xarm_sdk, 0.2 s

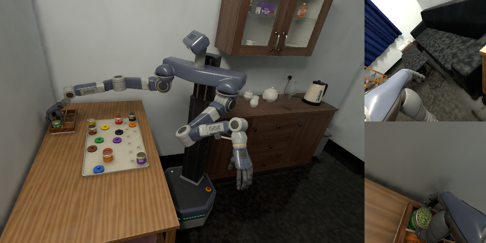R 537 -723 64, 0 2 -100, 59 -81 -2, 44, tips 15 15 125, 25 75 126, 6 75 126, -10 43 56, -22 42 50. L 421 415 146, 0 -1 -100, -77 -64 0, 96, tips 15 12 123, 21 -106 124, 4 -106 125, -13 -107 122, -28 -104 102. Base. Camera 1164 498 817, -77 -39 -50, -50 86 9
right.set_servo_cartesian([536.6, -722.7, 64.3, -179.1, -0.7, 36.0])
right.set_gripper_position(394)
right.move_thumb(14.7, 15.2, 124.6)
right.move_index(24.6, 74.6, 125.5)
right.move_middle(5.9, 74.7, 125.7)
right.move_ring(-10.3, 42.8, 55.9)
right.move_little(-22.0, 41.9, 50.5)
left.set_servo_cartesian([421.1, 415.0, 145.7, 179.8, -0.2, -50.0])
left.set_gripper_position(850)
left.move_thumb(15.0, 12.0, 123.1)
left.move_index(21.1, -105.7, 124.2)
left.move_middle(4.0, -106.2, 125.3)
left.move_ring(-12.5, -106.9, 121.5)
left.move_little(-28.1, -104.4, 102.2)
base.move(0.0, 0.0, 0.0)

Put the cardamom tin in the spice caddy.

right.set_servo_cartesian([536.3, -722.5, 65.9, -179.0, -0.7, 36.0])
right.set_gripper_position(425)
right.move_thumb(14.7, 13.2, 124.6)
right.move_index(24.6, 77.6, 125.5)
right.move_middle(5.9, 77.7, 125.7)
right.move_ring(-10.6, 42.3, 55.8)
right.move_little(-21.6, 41.9, 50.3)
left.set_servo_cartesian([421.1, 415.0, 145.6, 179.7, -0.2, -50.0])
